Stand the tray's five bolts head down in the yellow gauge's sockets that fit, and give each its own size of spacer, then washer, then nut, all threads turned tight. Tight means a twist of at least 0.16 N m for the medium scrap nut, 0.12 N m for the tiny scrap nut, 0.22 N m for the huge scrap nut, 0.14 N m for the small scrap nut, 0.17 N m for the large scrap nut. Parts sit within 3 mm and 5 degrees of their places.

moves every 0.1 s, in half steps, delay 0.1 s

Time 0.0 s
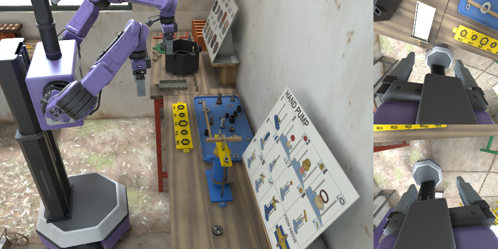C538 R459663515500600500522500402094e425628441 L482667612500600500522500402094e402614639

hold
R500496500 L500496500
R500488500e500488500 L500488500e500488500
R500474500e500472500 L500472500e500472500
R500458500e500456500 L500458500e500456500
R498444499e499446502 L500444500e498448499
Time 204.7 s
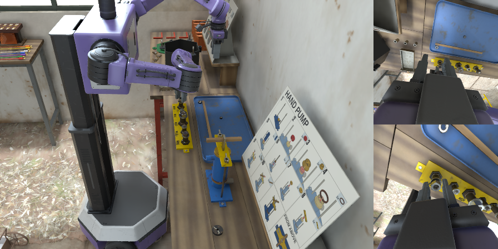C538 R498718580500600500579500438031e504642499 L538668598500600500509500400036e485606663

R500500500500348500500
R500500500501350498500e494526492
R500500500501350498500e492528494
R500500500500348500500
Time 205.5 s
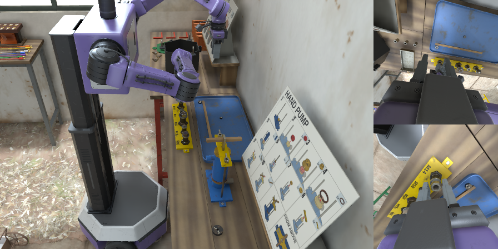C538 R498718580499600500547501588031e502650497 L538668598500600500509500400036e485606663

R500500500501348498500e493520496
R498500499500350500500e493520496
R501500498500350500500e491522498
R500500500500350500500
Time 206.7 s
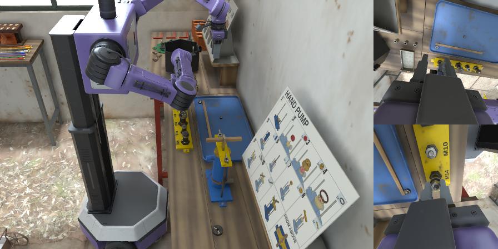C538 R498718580500600500401500487022e499658496 L538668598500600500508500400036e485606663

R500500500500508500500
R500500500500548500500e503496497
R500500500500596500500
R500500500500632500500e507486498
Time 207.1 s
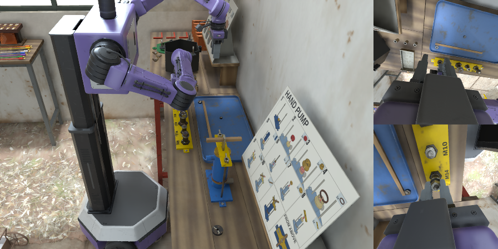C538 R498718580500600500400499493021e499658496 L538668598500600500509500400036e485606663

R500500500500646500500e508482499
R500500500500650500500e506486500
R500500500500650500500e507484501
R498500499500652500500e507482504
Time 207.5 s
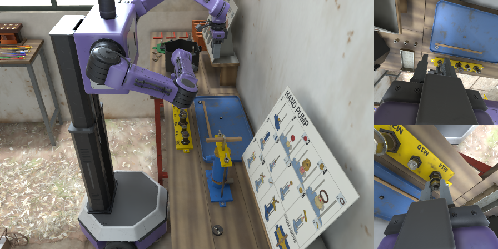C538 R498718580499600500424499565021e500655496 L538668598500600500509500400036e485606663

R498500499498652499500e507480504
R498500499499652502500e507480504
R500500500499650502500e508478506
R500500500499650502500e507478504
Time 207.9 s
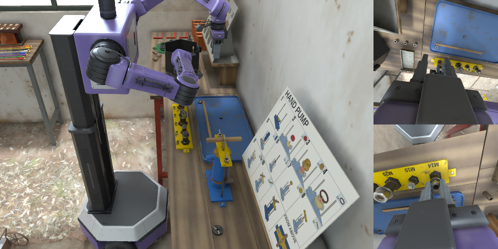C538 R498718580500600500502500600021e502652497 L539668598500600500509500400036e485606663

R498500499499652502500e508478506
R498500499499652502500e506480505
R497500500499652502500e506478505
R497500500499652502500e506476508
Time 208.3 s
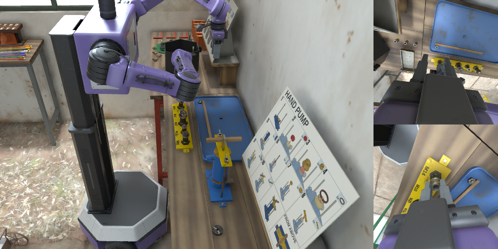C538 R499718580500600500577500563021e503649497 L538668598500600500509500400036e485606663

R497500500500652500500e506476508
R499500502500652500500e506476505
R499500502500652500500e505476507
R500500500500652503500
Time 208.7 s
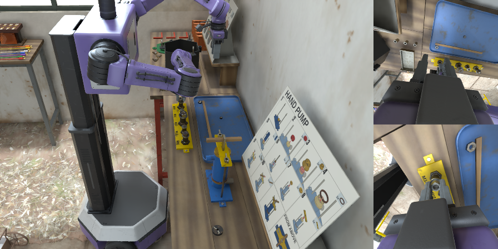C538 R498719580500600500598500481021e504645498 L538668598500600500508500400036e485606663

R500500500502650501500e505474507
R500500500502650501500e505474504
R499500502500652500500e503478505
R499500502500652500500
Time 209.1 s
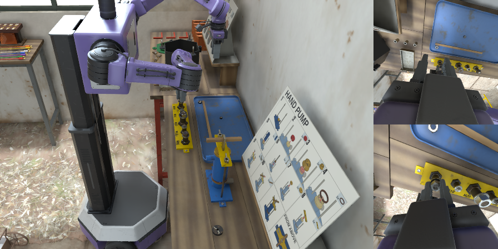C538 R498719580500600500549500413021e505640500 L538668598500600500508500400036e485606663

R499500502500644500500e503472505
R500500500502604501500
hold
hold
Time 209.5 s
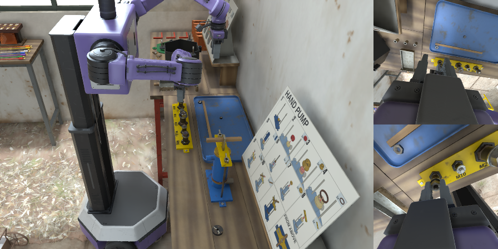C538 R498719580500600500471499404021e505636501 L538668598500600500509500400036e485606663

hold
hold
hold
R500498500500500500510
hold
